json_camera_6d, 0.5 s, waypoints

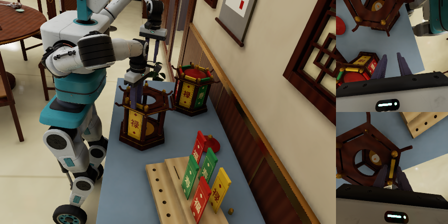R -142 -36 1057, -12 81 58, -43 48 -76, 32. L -92 -276 1251, -14 81 57, -97 -22 7, 35. Base. Camera 834, 15 -81 -57
{"right": {"position": [-0.142, -0.036, 1.057], "rotation": [0.895, 0.338, -0.290, -0.429, 0.481, -0.764], "gripper": 0.032}, "left": {"position": [-0.092, -0.276, 1.251], "rotation": [-0.180, 0.546, -0.818, -0.973, -0.220, 0.067], "gripper": 0.035}, "base": [0.000, 0.000, 0.000]}

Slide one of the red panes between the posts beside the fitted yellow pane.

{"right": {"position": [-0.106, -0.064, 1.017], "rotation": [0.869, 0.365, -0.335, -0.481, 0.461, -0.745], "gripper": 0.032}, "left": {"position": [-0.092, -0.276, 1.251], "rotation": [-0.180, 0.546, -0.818, -0.973, -0.219, 0.068], "gripper": 0.035}, "base": [0.000, 0.000, 0.000]}
